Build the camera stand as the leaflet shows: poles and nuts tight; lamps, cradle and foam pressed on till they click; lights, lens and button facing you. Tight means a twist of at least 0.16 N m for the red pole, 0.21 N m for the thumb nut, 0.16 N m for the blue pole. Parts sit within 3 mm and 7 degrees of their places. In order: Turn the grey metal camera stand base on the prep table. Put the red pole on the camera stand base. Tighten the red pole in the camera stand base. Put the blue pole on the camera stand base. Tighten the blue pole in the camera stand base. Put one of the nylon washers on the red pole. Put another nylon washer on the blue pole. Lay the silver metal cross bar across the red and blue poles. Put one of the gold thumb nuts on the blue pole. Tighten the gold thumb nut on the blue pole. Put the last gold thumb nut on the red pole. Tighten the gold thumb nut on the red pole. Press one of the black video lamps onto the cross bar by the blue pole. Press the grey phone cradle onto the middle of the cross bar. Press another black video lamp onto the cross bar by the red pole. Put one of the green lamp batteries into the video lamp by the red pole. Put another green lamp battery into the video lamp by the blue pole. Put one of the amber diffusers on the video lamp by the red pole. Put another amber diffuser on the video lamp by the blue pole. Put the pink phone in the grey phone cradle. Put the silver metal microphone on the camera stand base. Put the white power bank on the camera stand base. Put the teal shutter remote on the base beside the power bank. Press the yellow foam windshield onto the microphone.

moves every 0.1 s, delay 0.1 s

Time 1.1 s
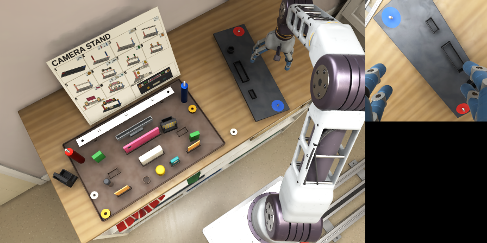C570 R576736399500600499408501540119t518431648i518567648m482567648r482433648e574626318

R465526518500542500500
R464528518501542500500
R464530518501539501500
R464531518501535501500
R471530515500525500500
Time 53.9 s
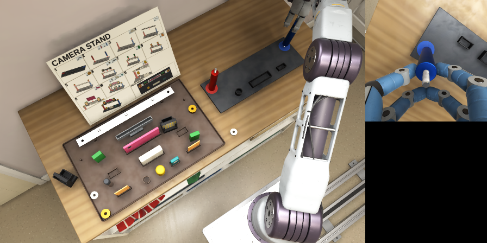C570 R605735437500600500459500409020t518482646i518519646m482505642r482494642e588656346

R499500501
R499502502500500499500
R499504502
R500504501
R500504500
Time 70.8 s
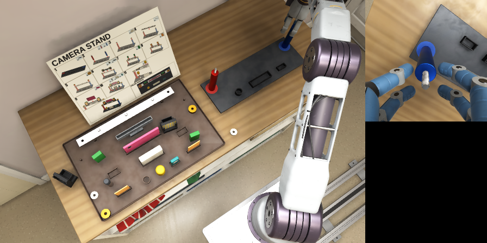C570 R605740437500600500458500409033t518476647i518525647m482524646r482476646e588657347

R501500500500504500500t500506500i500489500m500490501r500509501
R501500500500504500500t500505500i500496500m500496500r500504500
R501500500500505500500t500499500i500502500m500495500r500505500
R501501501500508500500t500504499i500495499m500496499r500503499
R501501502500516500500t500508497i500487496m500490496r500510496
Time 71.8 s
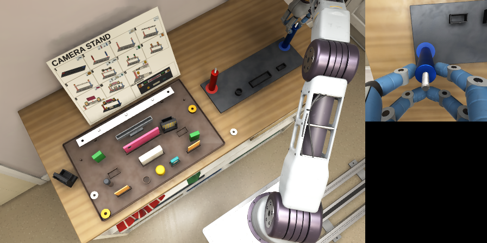C570 R608740440500600500404500471021t518481646i518518646m482506642r482494642e589661348

R510500500500562501500t500514495
R509500498500561501500
R508500496500561500500
R507500494499562500500
R506500493499562500500
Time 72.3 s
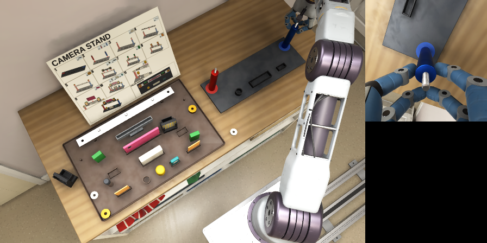C570 R612740439500600500430500571021t518481646i518518647m482506643r482494642e592660348

R505500491500562500500
R503500491500562500500
R500500490500562501500
R498500491500561501500
R496500491500561500500
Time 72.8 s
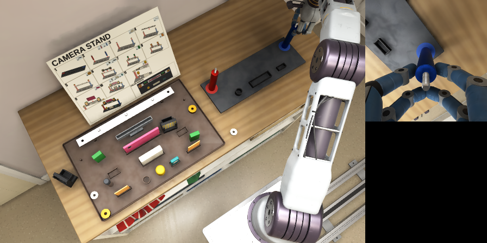C570 R613740434500600500531500595021t518482646i518519647m482506643r482494642e592655344

R494500492499561500500
R493500494499562501500
R492500495500562501500
R491500497500562500500
R490500499499562500500
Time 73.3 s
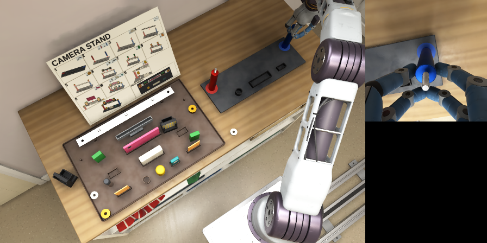C570 R610740431500600500599500516021t518482647i518519647m482506643r482494642e590651342

R490500501499562500500
R491500503500561500500
R492500505500561500500
R493500507500562501500
R495500508500560501500
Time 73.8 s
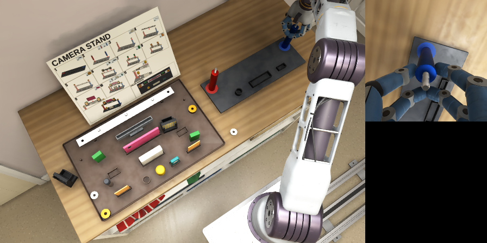C570 R605740433500600500560500420021t518482647i518519647m482506643r482494642e588653343

R497500507500551500500
R498500505500539500500
R499500503500522500500
hold
hold
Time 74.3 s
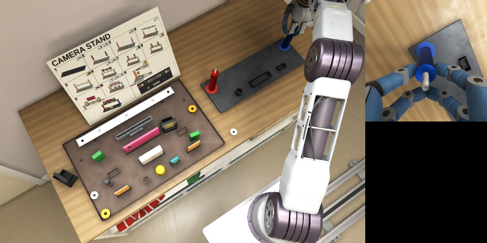C570 R604740435500600500506500400021t518481647i518519647m482506643r482494642e588655345

hold
R500500500500501500500t500507498i500489497m500496499r500504499
R500500500500503500500t499500500i500499500m500499500r500501500
R500500500500501500500t500499500i500501500m500501500r500499500
R500500500500497500500
R500499498500487500500t501500499i500501499m500501499r500499499
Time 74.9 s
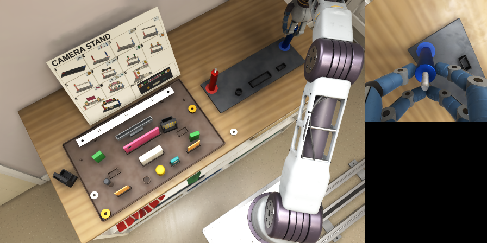C570 R605740435500600500505500400025t518479647i518520647m482507643r482493643e588655345

R501498496500475500500t500499500i500501500m500501500r500499500
R502497494500460500500t500495500i500505500m500505501r500495501
R504499493500448500500t500493500i500506500m500513503r500487503
R506499493501442500500t500496500i500504500m500514503r500486503
R507500494501440500500i500501500m500512503r500488503
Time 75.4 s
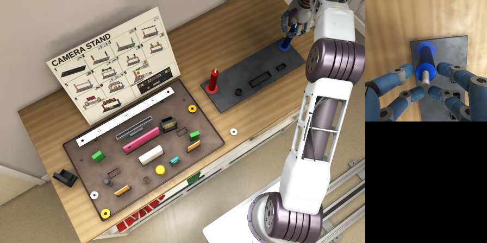C570 R606739433500600500563500423035t518474647i518525647m482515645r482485644e588652343

R508500496500440500500t500502500m500507501
R508500498500440499500
R509500499500440500500m500502500r500498500
R509500501500439500500
R509501503500439500500
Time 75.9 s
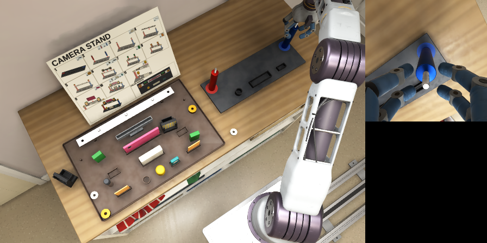C570 R610739431500600500598500518034t518475647i518525647m482524646r482476647e591652342

R508500505501440500500m500501500
R507500506501440500500
R505500508500440500500
R503500509500440499500
R501501509500442499500
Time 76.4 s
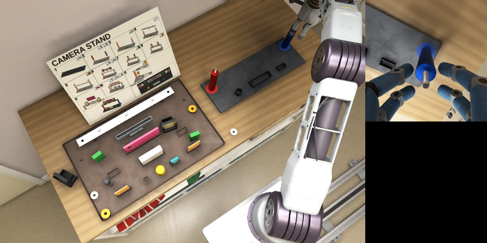C570 R613739434500600500532500595034t518475647i518525647m482525646r482475646e592656345

R499501507501450500500
R499502505500462500500
R500502503500479500500
R500502501500492500500
R500500500
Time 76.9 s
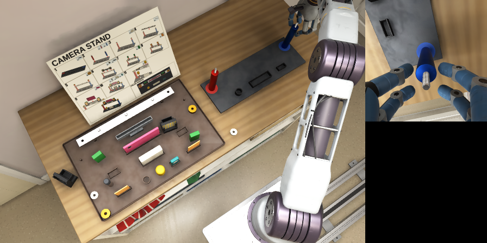C570 R613740437500600500466500594034t518475647i518525647m482525646r482475646e592659347

hold
Rt500502500i500498500m500499500r500501500
R501500500500502500500t500506500i500494500m500495500r500505500
R501500500500503500500t500509500i500491500m500492500r500508500
R501500500500504500500t500506500i500494500m500490500r500510500
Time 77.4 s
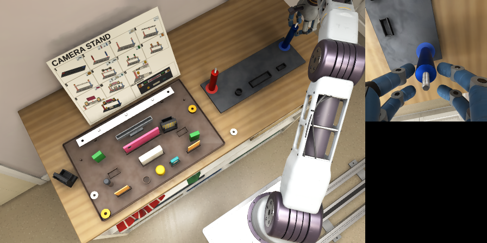C570 R613740437500600500468500595025t518480647i518521647m482521646r482479647e592659347

R500500499500504500500t500501500i500498500m500495500r500505500
R501500499500505500500t500500499i500499499m500495500r500504500
R501500499500509500500t500513495i500483494m500487495r500513495
R501500497500524500500t500524490i500468485m500474486r500527486
R500500494500539500500t500531484i500458475m500466477r500535477
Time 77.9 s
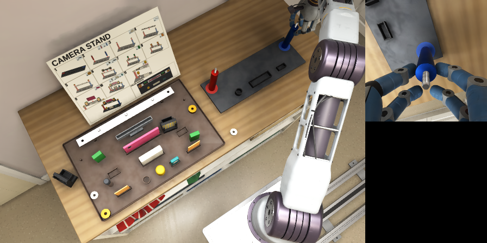C570 R614740436500600500486500599021t518482647i518519647m482506643r482494643e592658346

R499500493500547500500i500460477m500475484r500526483
R498500493500549500500t500529485i500461478m500477486r500524485
R497499493500549501500t501528486i500462479m500478487r500522486
R496500494500548501500t501527487i500463480m500479488r500522487
R496500496500542500500
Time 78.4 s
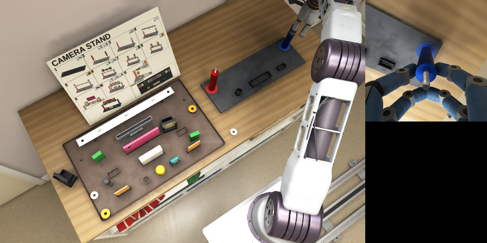C570 R613740432500600500565500576020t519482647i518518646m482505641r482495642e592654343

R496499497500535500500i500464481r500521488
R496499498500531500500
R496500499500529500500
R496499500500529500500t500526488i500465482m500480489
R496499500500530501500
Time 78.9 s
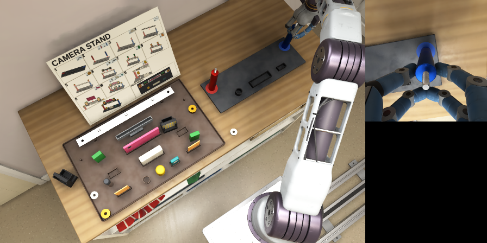C570 R610740431500600500596500530020t518482647i518518647m482505642r482495642e590652342

R496500500500530501500r500520489
R496500500500528500500m500481489
R497499501500522500500t501525488i500466483r500519489
R498499501500515500500
R499500501500512500500t502525489i500467483m500482490
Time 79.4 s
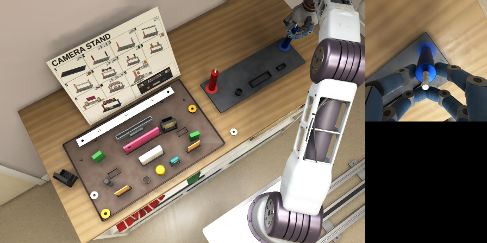C570 R608740431500600500599500488020t517482647i518518647m482505642r482495642e590651342

R501500500500497500500
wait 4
Rt501517492i499470487m500484491r500516491
Rt501508499i499484496m500499502r500501501
Rt501481505i500512504m500528510r500475509
Rt501464505i500536504m500558507r500446508
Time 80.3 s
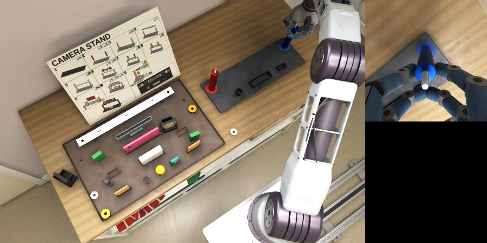C570 R609740431500600500600500491021t518481648i518518647m482507644r482494644e590651342

Rt500455501i500547501m500562501r500438502
Rt500462496i500540498m500544496
Rt500477495i500527495m500522495r500475495
Rt500490496i500514496r500489497
Rt500496498
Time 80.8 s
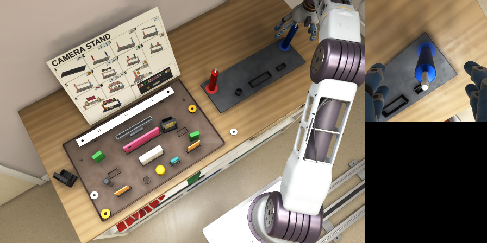C570 R609740431500600500600500491125t519428648i518569648m482572648r482428648e590651342

R498498499t500502499i500500499m500498499r500502499
R495491496t500506500i500494500m500494500r500506500
R487486490500499500500t500509500i500491500m500491500r500509500
R474485479501497500500t500510500i500490500m500490500r500510500
R461487469501493500500t500509499i500490499m500490499r500511499
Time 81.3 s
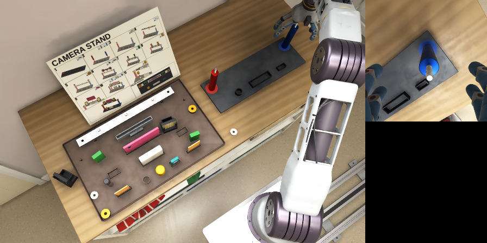C570 R605736428500600500600500492115t519434647i518565647m482566647r482434647e587645338

R452486460503487500500t500507499i500489499m500490499r500510499
R446488456503482500500t500505500i500489500m500490500r500510500
R444487454504480500500t500505500i500489500m500490500r500510500
R444489455504479501500t500507500i500489498m500489499r500511499
R445488454504479502500t500508500i500489494m500489495r500512495
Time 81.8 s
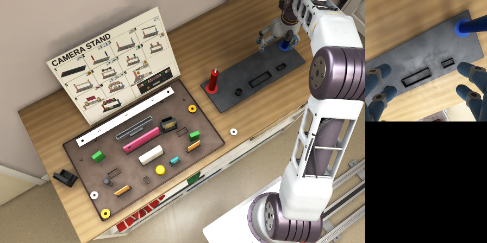C570 R579730407499600506598499519088t519445647i518549647m482550647r482450647e574625316

R444490454503479502500t500508500i500489489m500488491r500512490
R444490454503479502500t500508498i500489486m500489487r500511487
R444490455503479502500t500508495i500490490m500490489r500510489
R445490455503479503500t500509491i500495494m500490492r500509493
R445490455503479503500t500509488i500496498m500496496r500504497
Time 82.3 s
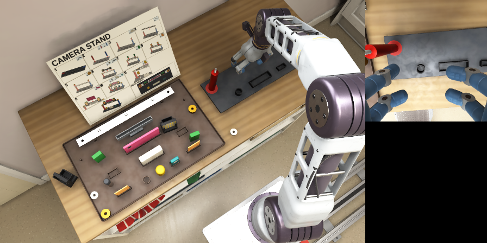C570 R550725384493599512584499554056t519458643i518531632m482532633r482469632e566614294

R445491455503479503500t500510489i500496500m500497499r500503499
R444493454503478504500t500510493i500497500m500498500r500502500
R444497455502478504500t500505500i500498499m500497499r500503499
R444502455502479504500t500502503i500490496m500488496r500512496
R444508456501479504500t500495501i500499500m500499500r500501500
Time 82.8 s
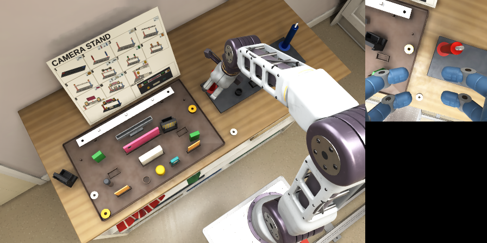C570 R521722361484598513558499582039t519472632i518527630m482526630r482474630e563610279

R444511455501479505500t500499497i500501501m500502501r500498501
R444513456501479505500t500501497
R445513456501479505500t500503498
R445514457500479505500
R444514456500479505500t500502500
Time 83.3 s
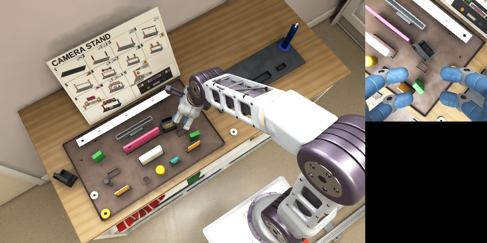C570 R493728338473596508524499597038t519471631i518526630m482526630r482474631e556610276

R444514457500479505500t500502500
R444514457499479505500
R444514457499479505500
R443515456499479505500
R443515457498479505500
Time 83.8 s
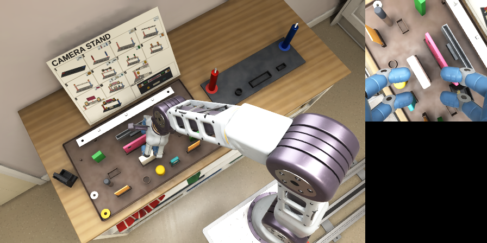C570 R464735315466594496487499599036t519473631i518526630m482526630r482474631e542614277

R443516458498479505500
R443516457498479505500
R443518457498480505500
R443521458497484504500
R446524460498489503500
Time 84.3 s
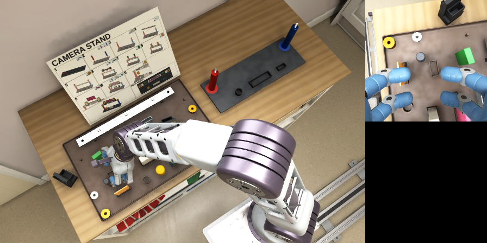C570 R436743292463591481453500588036t519473631i518526630m482526630r482474631e520623277

R451528463
R460529469499498501500
R473528480
R485521491
R494511497
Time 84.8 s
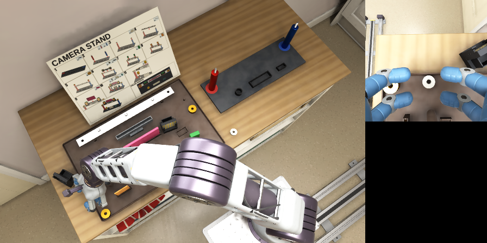C570 R416757276464590477446500584036t519473631i518526630m482526630r482474631e504634274

hold
hold
hold
R498507501
R497515502
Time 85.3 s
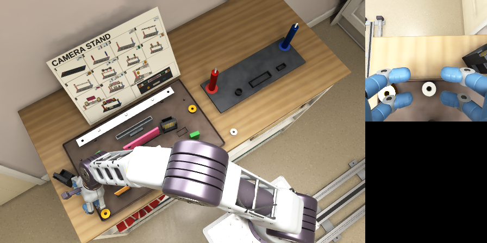C570 R415759276463590476446500584036t519473631i518526630m482526630r482474631e502635275

R497523502
R498525501
R498523500
R499516500
R500508500
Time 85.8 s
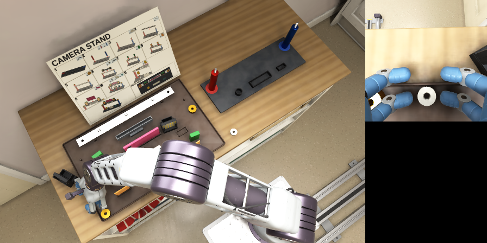C570 R414770277463590476446500584036t519473631i518526630m482526630r482474631e496642276

hold
hold
Rt500502500i500499500m500499500r500501500
Rt500505500i500495500m500495500r500505500
Rt500508500i500492500m500492500r500508500
Rt500510500i500489500m500489500r500511500
